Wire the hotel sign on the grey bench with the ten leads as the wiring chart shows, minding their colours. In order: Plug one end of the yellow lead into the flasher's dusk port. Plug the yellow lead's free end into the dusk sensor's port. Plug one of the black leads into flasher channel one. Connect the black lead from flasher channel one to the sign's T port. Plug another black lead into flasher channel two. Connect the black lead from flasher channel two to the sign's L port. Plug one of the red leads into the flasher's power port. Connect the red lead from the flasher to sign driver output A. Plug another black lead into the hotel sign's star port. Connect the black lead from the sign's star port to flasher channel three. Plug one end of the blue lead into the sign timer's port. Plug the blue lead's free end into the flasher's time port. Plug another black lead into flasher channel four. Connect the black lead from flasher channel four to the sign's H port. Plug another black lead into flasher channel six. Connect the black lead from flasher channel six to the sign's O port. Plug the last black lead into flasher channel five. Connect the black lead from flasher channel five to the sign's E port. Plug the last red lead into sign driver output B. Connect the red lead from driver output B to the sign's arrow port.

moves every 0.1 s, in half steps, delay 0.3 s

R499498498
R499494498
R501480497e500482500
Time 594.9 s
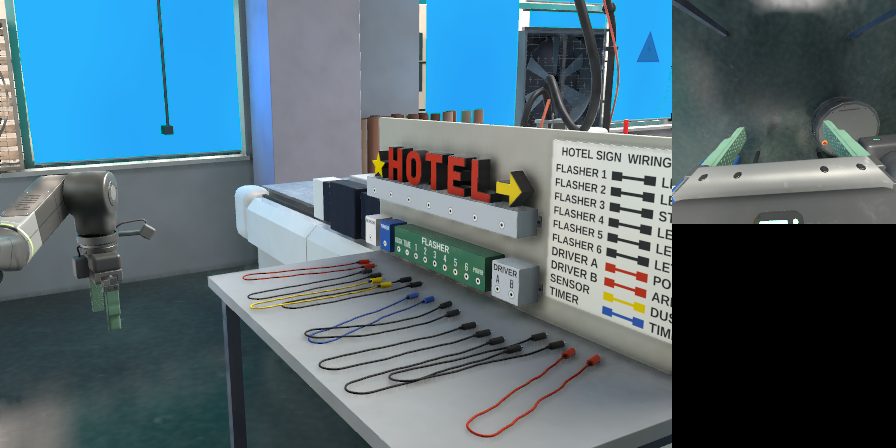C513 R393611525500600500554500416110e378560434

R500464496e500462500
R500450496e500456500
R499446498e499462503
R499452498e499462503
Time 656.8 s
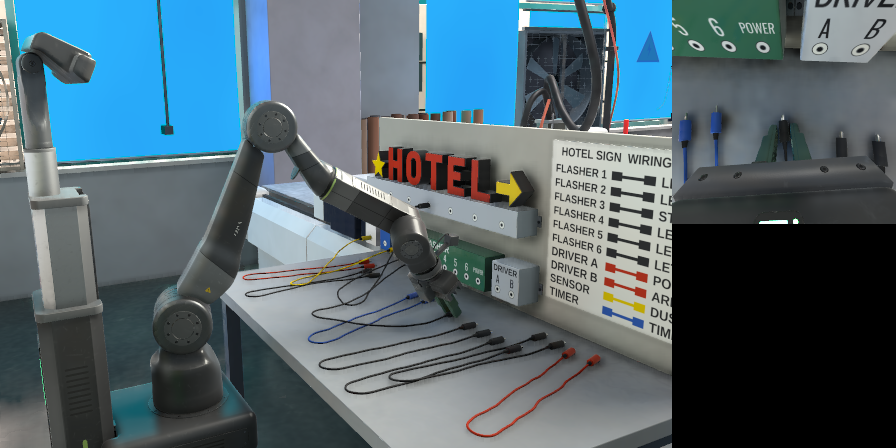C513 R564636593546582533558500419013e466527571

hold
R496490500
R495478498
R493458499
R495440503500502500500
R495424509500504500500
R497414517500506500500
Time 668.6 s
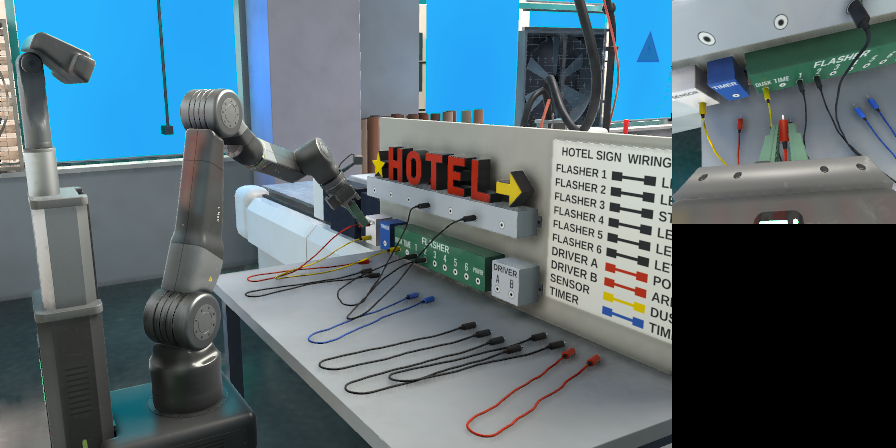C513 R518598667555582518531500405012e434521590

R530472407498496501500
R538484405498496501500
R545492406
R547496406499498498500
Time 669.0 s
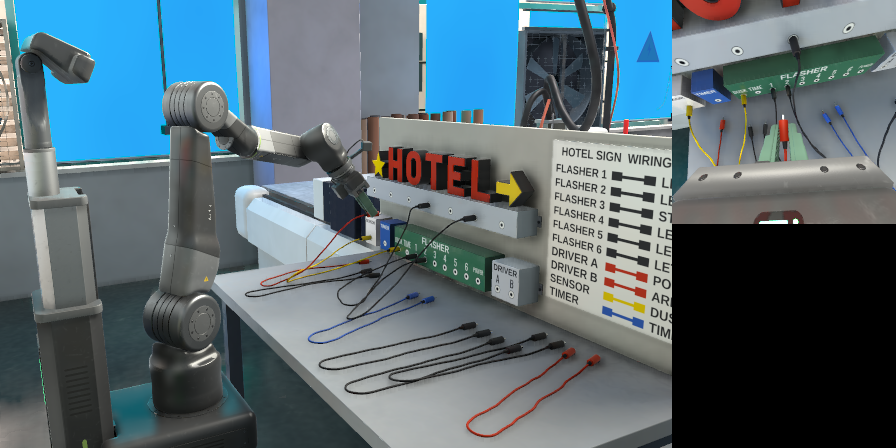C513 R523589648554582520534501406012e429517575

R545500405499496498500
R540504405500496500500
R537508404500498500500
R534512405500498500500
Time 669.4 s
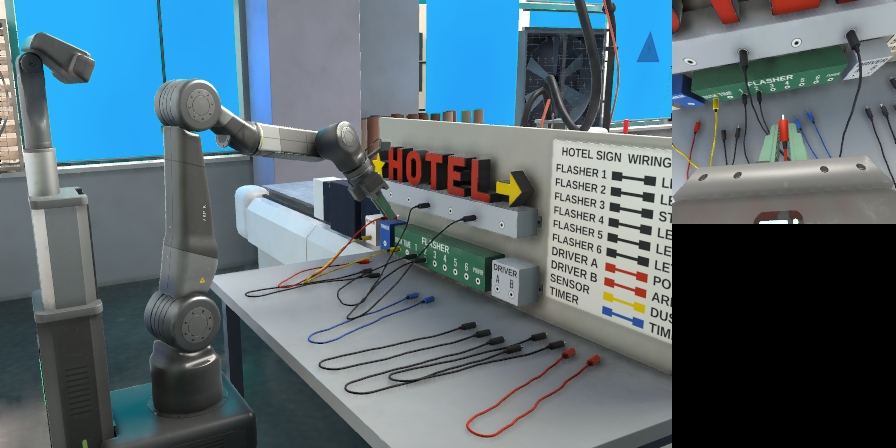C513 R533587627553582521537500407012e427516568

R534518410498496501500
R538528428497496499500
R545540451499496498500
R553552476500496500500
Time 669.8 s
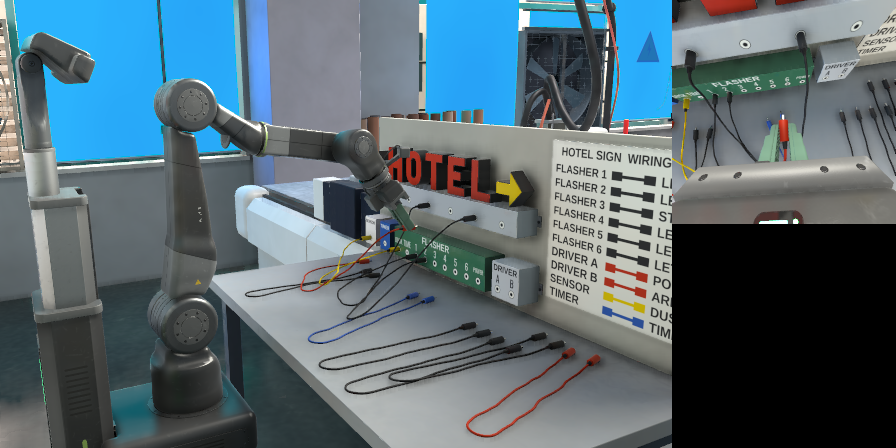C513 R541590606552582523539501408012e426516564

R559562498
R561570515498498501500
R561568524499496498500
R556564524
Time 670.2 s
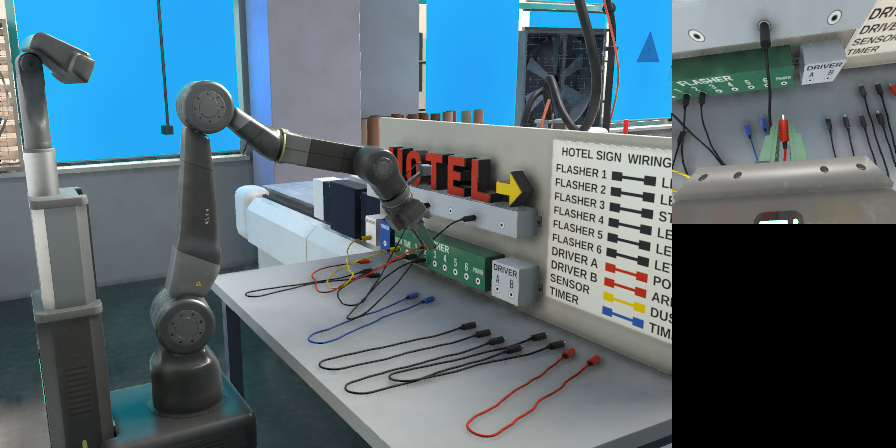C513 R552600597552582525542501409012e435517566

R548558521
R537548517500498500500
R527534514
R515522508
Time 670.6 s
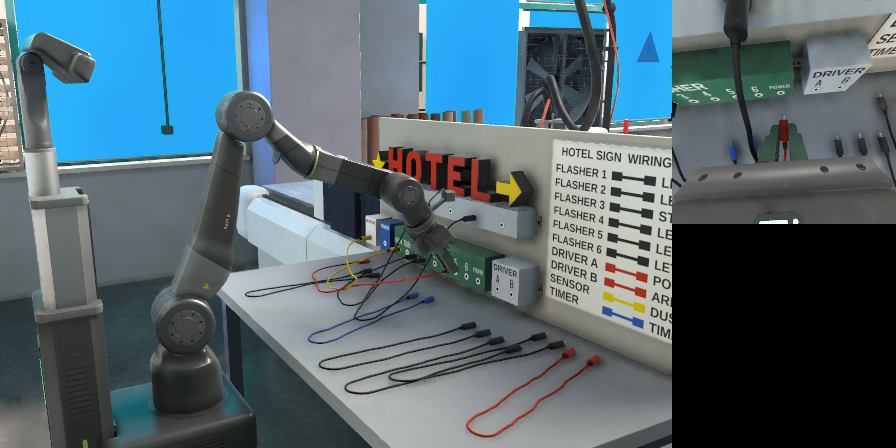C513 R566615602551582525544500410012e453522573

R507512505
R504504503
hold
hold
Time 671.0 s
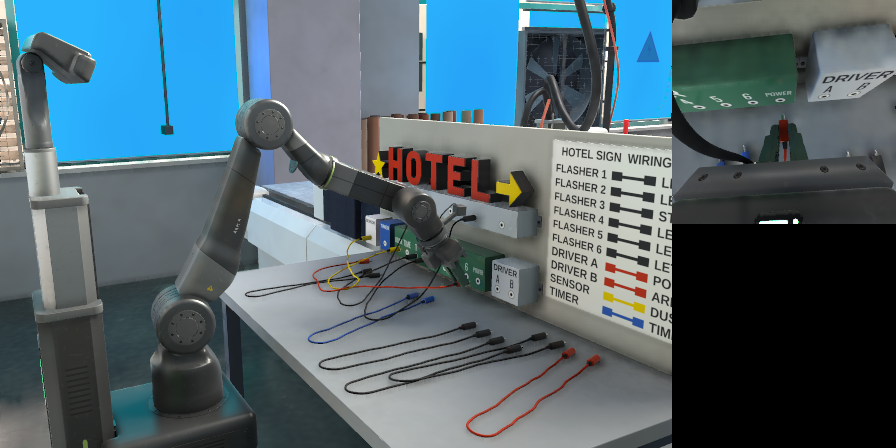C513 R571622604551582525545500410012e462526577

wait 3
R496500502
hold
hold
R498498501
hold
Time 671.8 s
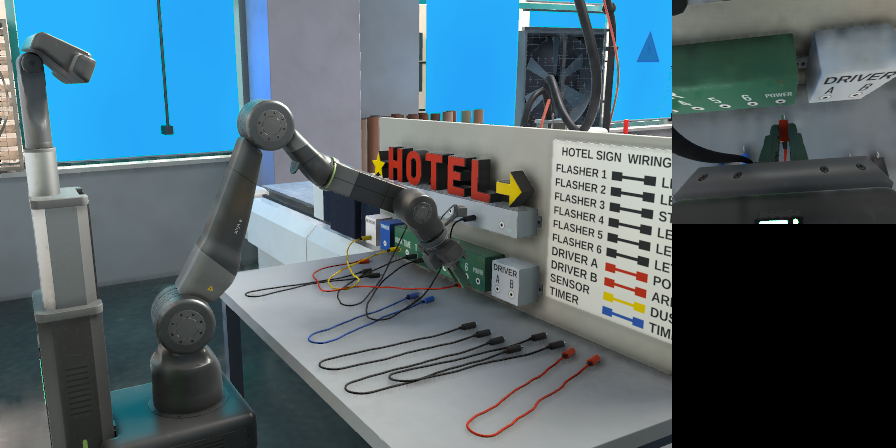C513 R572623605551582525545500410012e463527577

hold
R504498503
R509498505
R515500508501500497500
R519498511
R521498510501500497500
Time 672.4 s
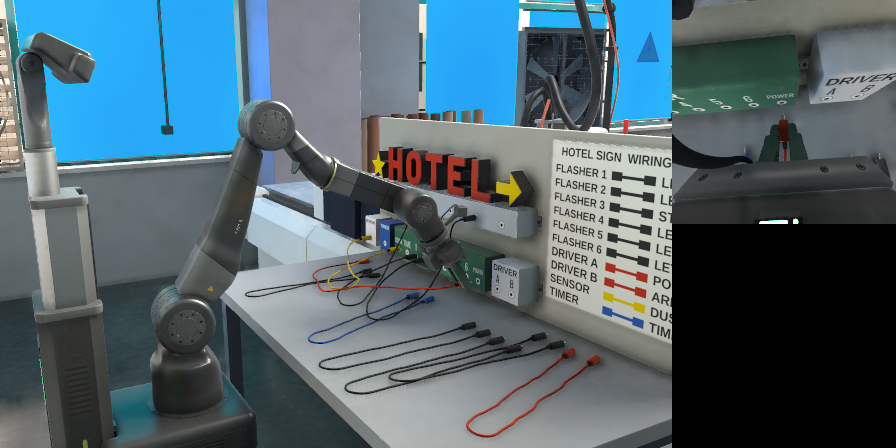C513 R572623605551582525545500410012e464527577

R521498510
R521498510501500497500
R521498510
R521498510
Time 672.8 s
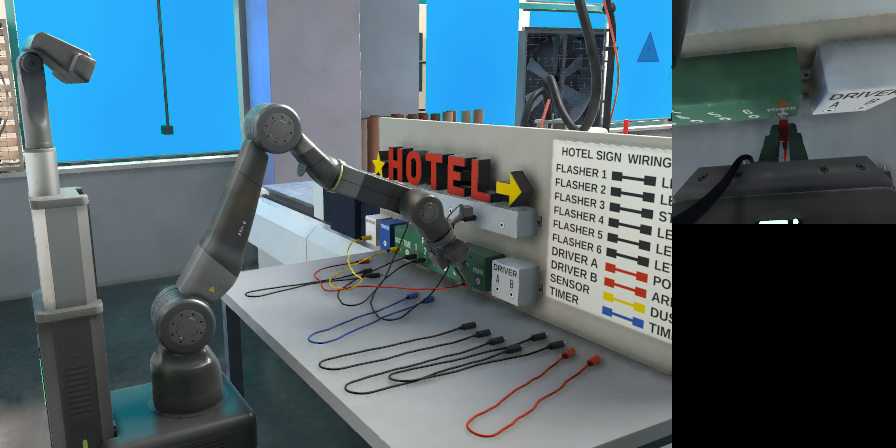C513 R576623607552581526545500410012e467529579

R521498510
R521498510504500494500
hold
R521498510
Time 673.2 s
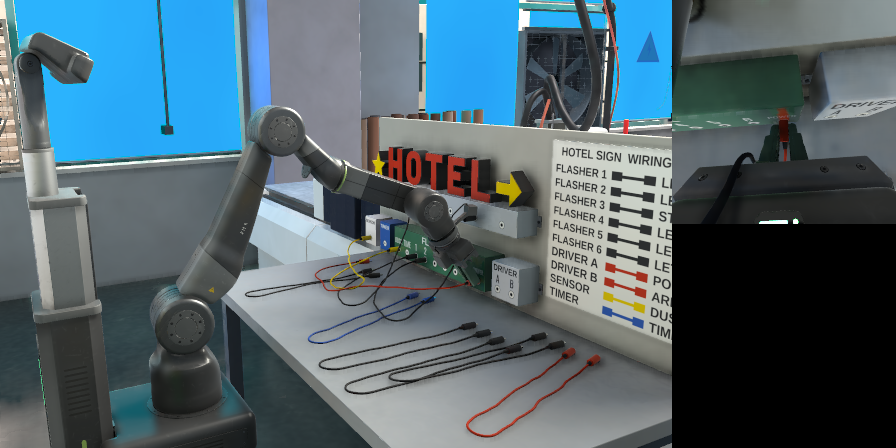C513 R579623609551582525545500410012e469530580

hold
R520498508
R509498505502500495500
R500498500501500497510
R497498499501500497509
hold
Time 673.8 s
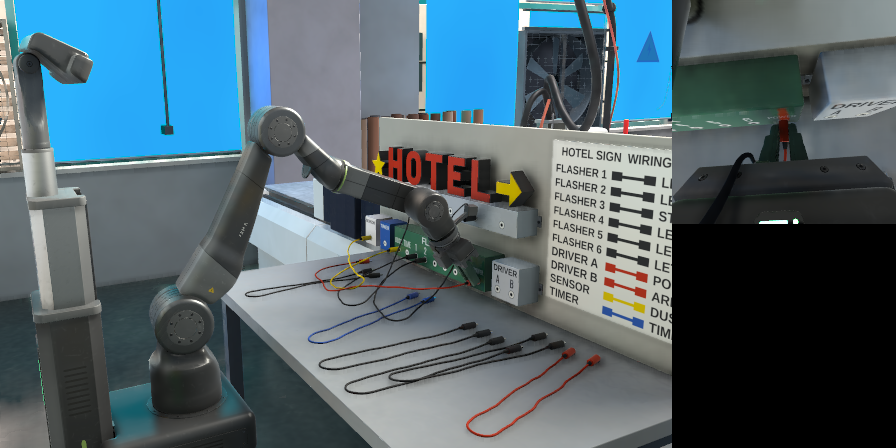C513 R579623609551582526545500411012e469530580

R497500499
hold
hold
hold
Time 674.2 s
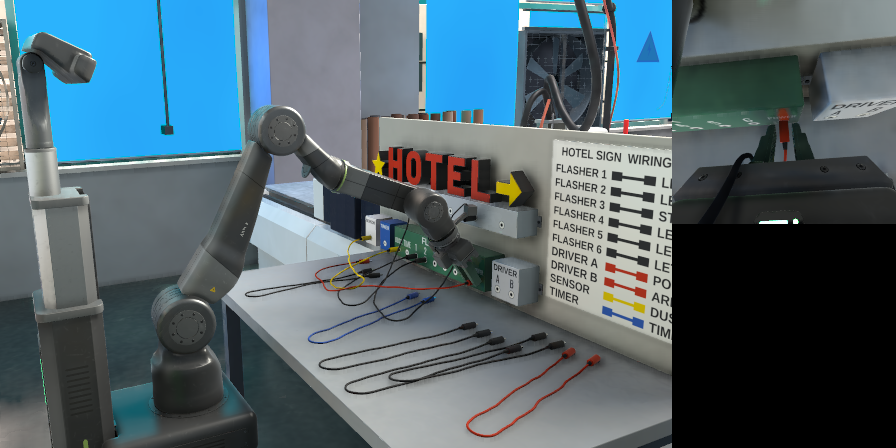C513 R579623609552581526545500411022e468530579

hold
hold
hold
hold
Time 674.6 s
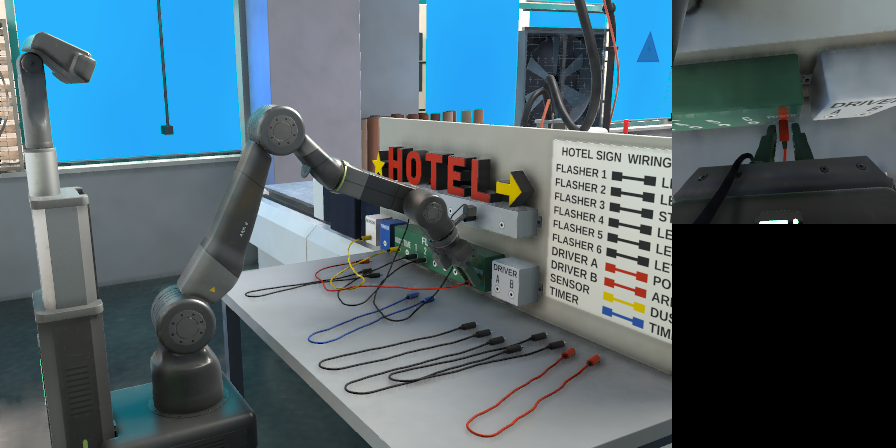C513 R578623608552581526545500410021e468530579

R492490497
R483482493
R469470486500502500500
R457458481
R445442478500502500500
R437434475500504500500
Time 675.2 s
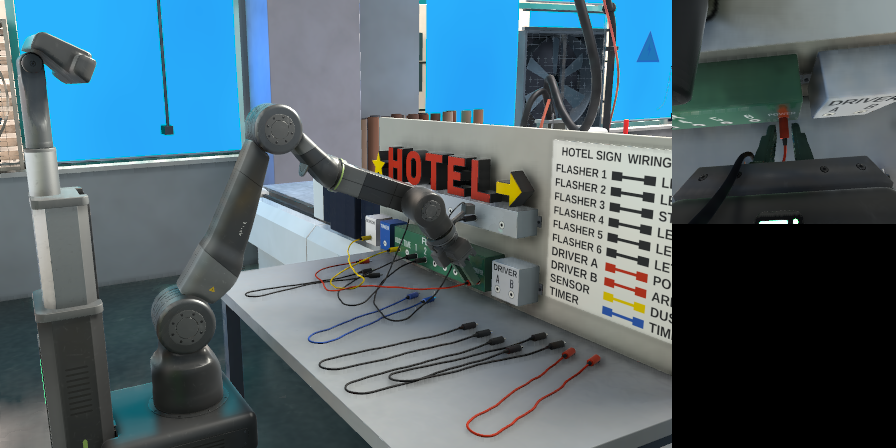C513 R577621608552581526545500410021e466528578

R430428476498504501500
R429428482498506501500
R432438498500506500500
R435452517501506502500
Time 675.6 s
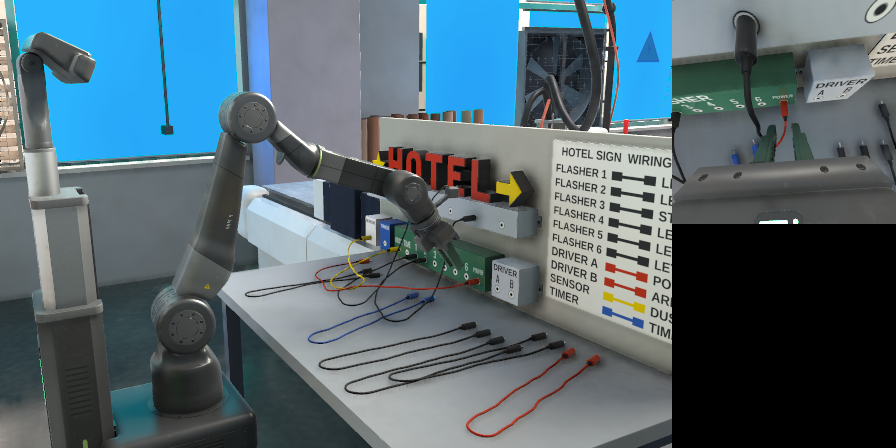C513 R566610603553581525543500410021e452522573

R440470541501506502500
R443484561500506500500
R447496577500506500500
R447502588500506500500
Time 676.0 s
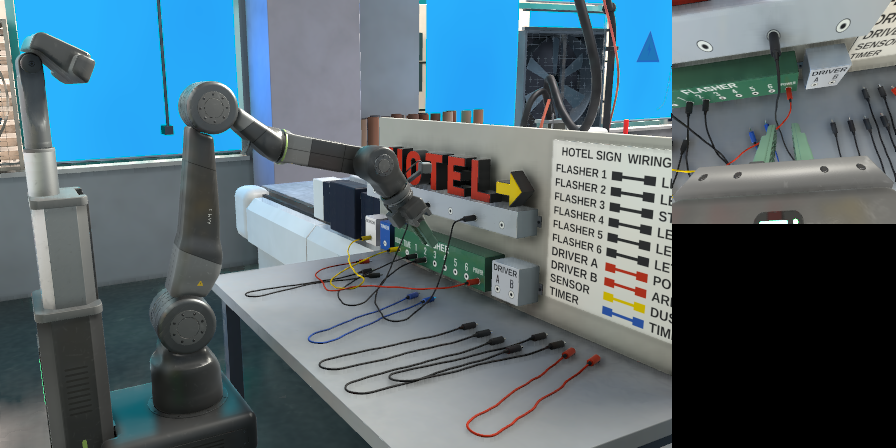C513 R550596602554581522539500408021e435517568

R449504592500506500500
R449506592501506502500
R449504592501506502500
R449504592500506500500
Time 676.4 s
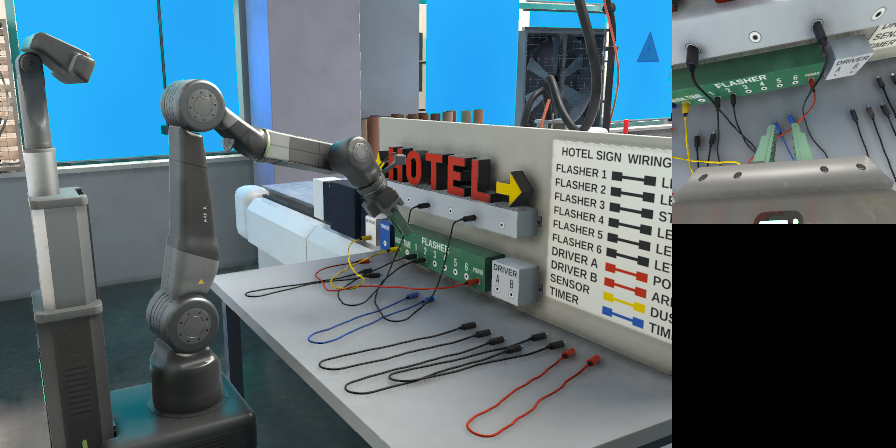C513 R538594619555581519534500406021e429516568

R451508591500506500500
R456512591503506501500
R463518592503504501500
R468522594500504500500
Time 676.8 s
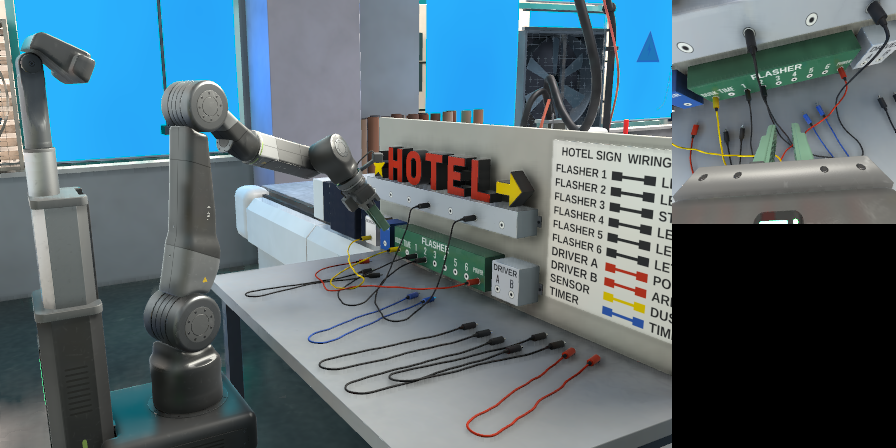C513 R527596639555582516529499404021e429517573

R473528596500506500500
R478532596501506502500
R480534595503506501500
R480534595502506499500
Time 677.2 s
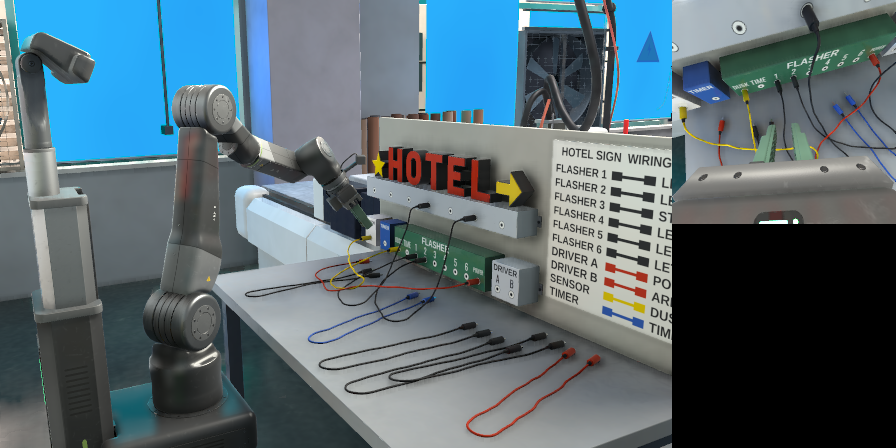C513 R518599660556582514525499403021e432519585

R479534593500506500500
R479534588
R480528577502504499500
R483522562502504499500
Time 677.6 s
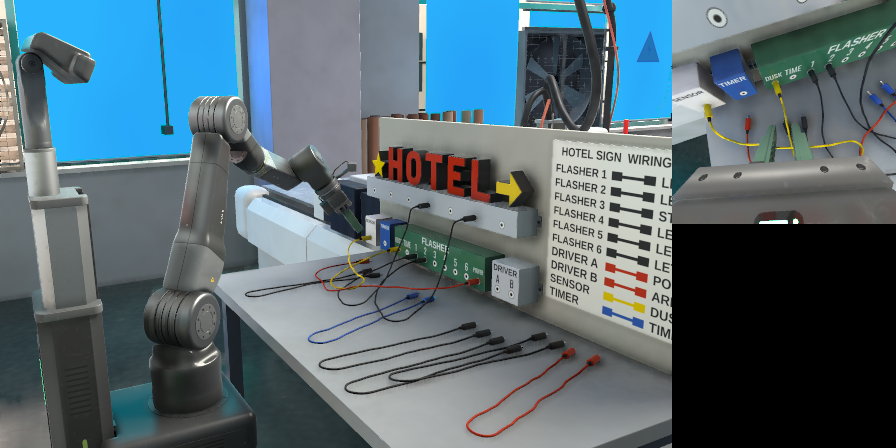C513 R514607682557582511520500402021e436526603

R489516541
R494508523500502500500
R498502510
R499500503
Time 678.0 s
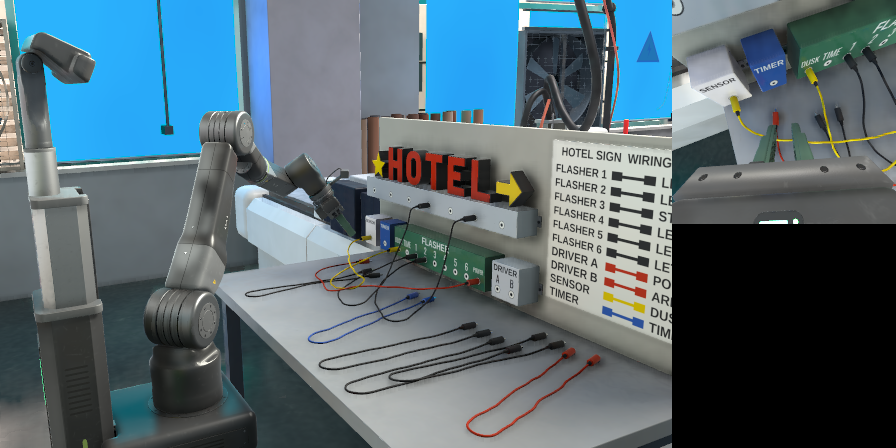C513 R509614700557582509516500401021e437534618

hold
hold
hold
hold
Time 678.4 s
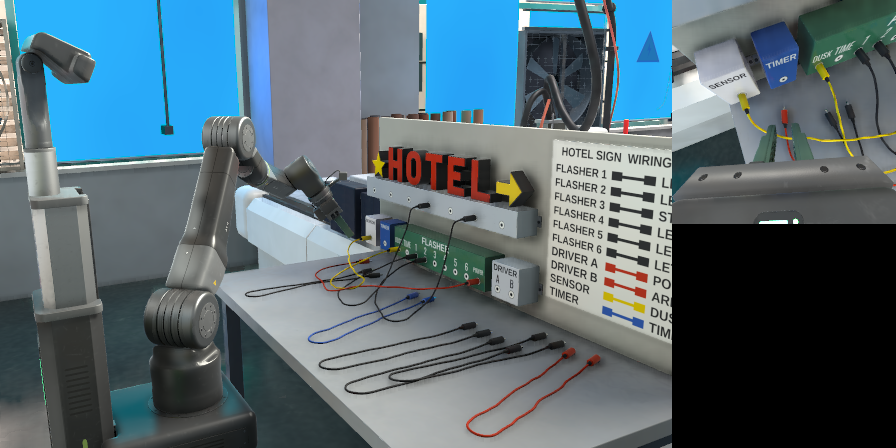C513 R509615703557582508515500401021e437537621

R500496496
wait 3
R508514498
R516532501
R525546501
R530552501
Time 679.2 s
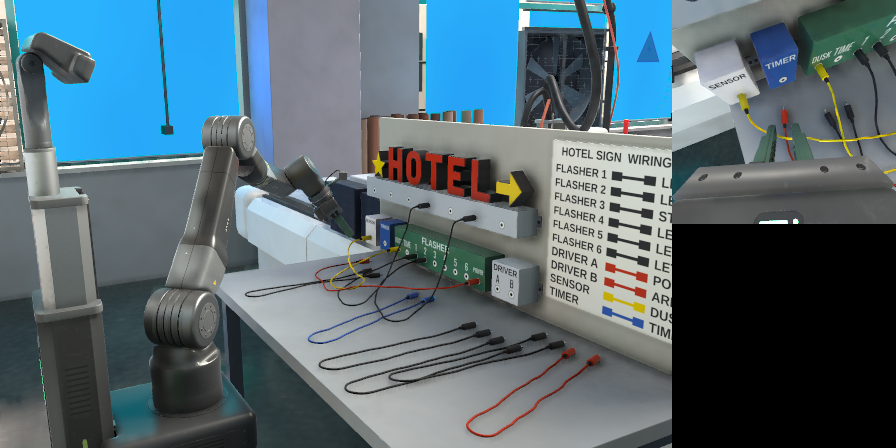C513 R509615703557582508515500401021e437536621

R530552503503500501500
R529546504
R525538501
R518534500
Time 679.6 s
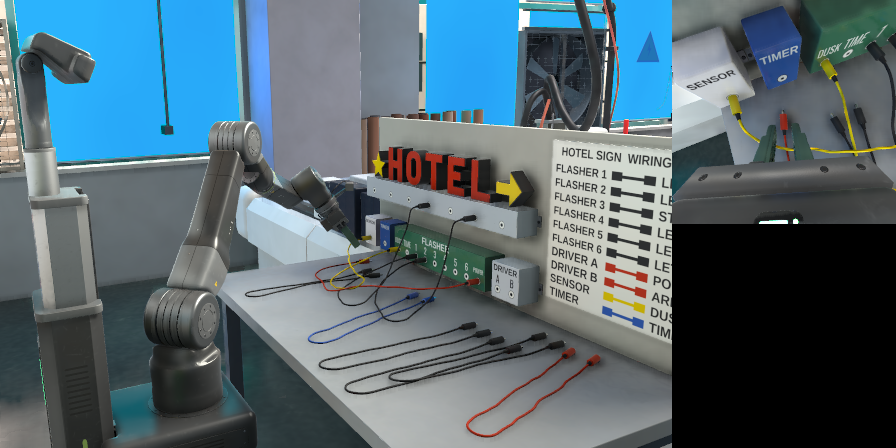C513 R514625704557582508515499401021e441540625

R506524499
R496512495
R492502497
hold
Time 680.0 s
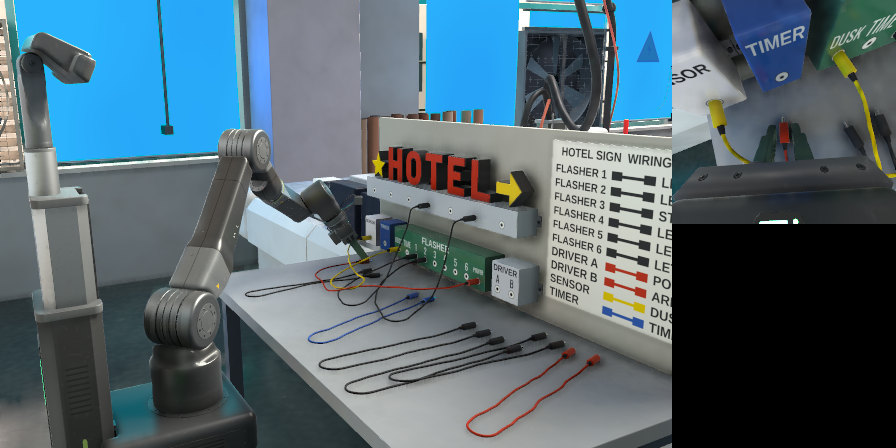C513 R519635705557582509515501401021e445545629

R499498498
hold
R500498496500500500479
hold
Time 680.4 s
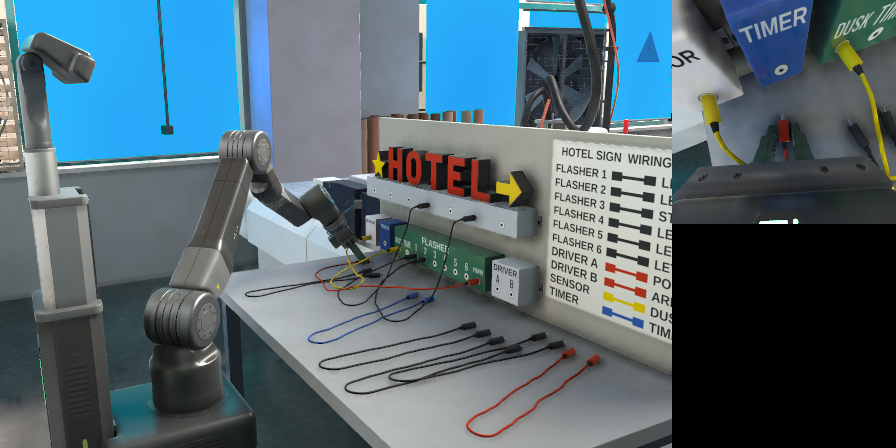C513 R519636705557582509515501401021e445545630

R499498498
hold
hold
hold
R498488496
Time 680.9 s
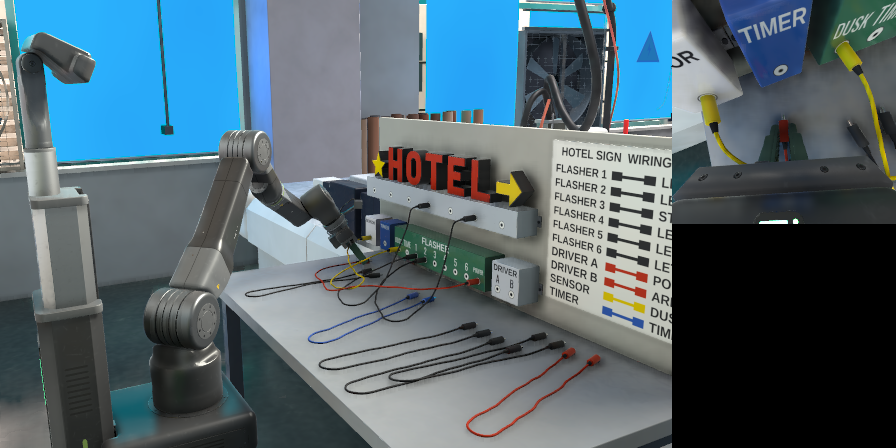C513 R519636705557582509515500401012e445545629

R496474497
R492456497
R490442494
R492426484
R493420472
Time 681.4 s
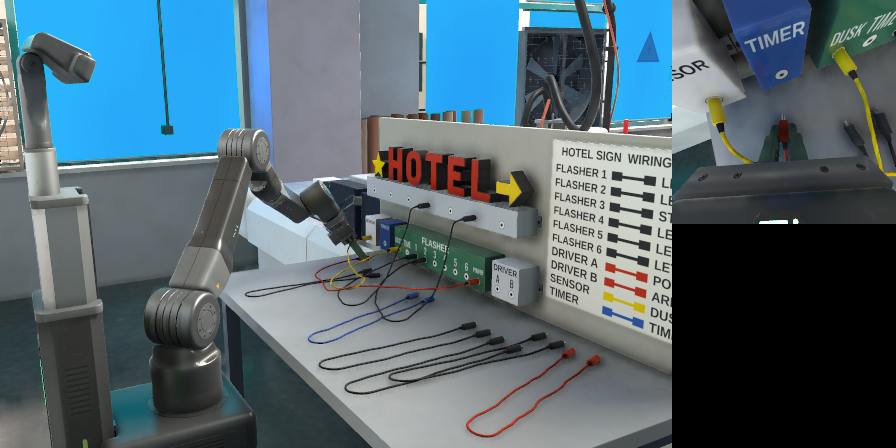C513 R518633705557582509515501401012e445544629

R499422456500498500500
R504428440500496500500
R509434424500496500500
R512440416498494501500
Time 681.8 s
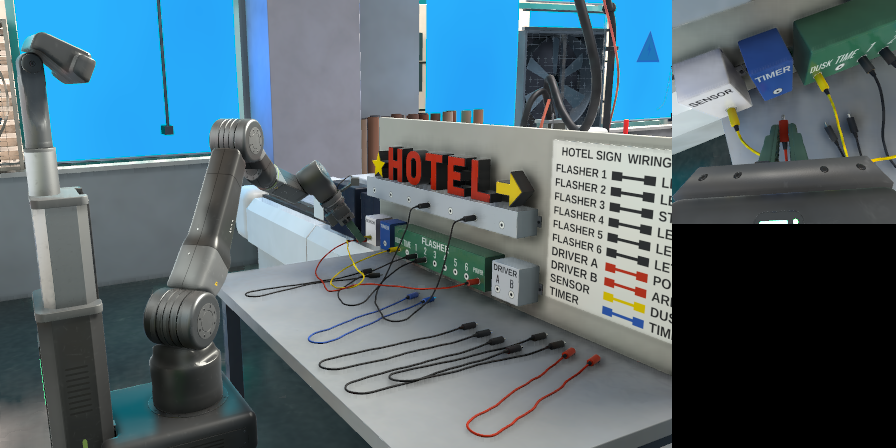C513 R517617701557582509515501401012e442538622

R513442413498494501500
R512442412500496500500
R511444410500496500500
R510446408500494500500
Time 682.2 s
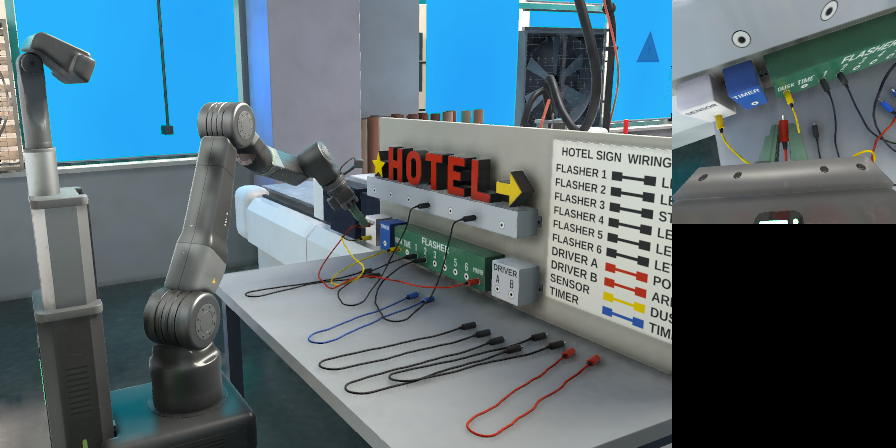C513 R519603684556582512520500402012e439528607

R512452407498494501500
R514458406498496501500
R520470405500496500500
R527480404500494500500
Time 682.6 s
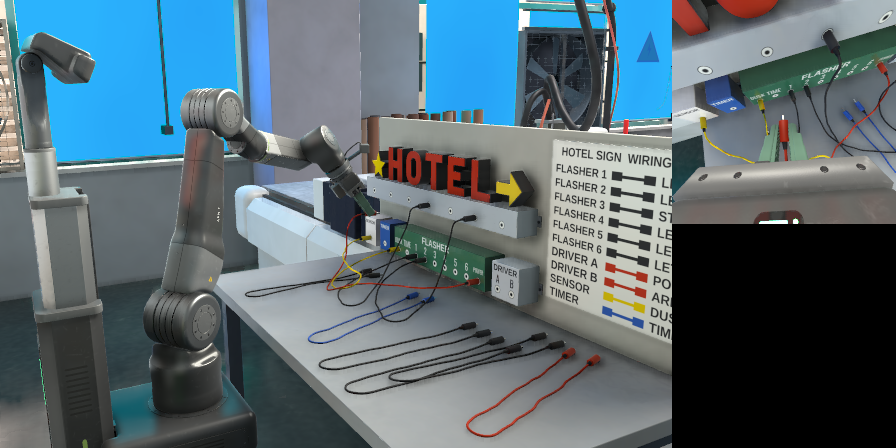C513 R522591664555582514524501403012e435521589

R534490405500494500500
R541496406499496498500
R545498405497496499500
R543500405498496501500
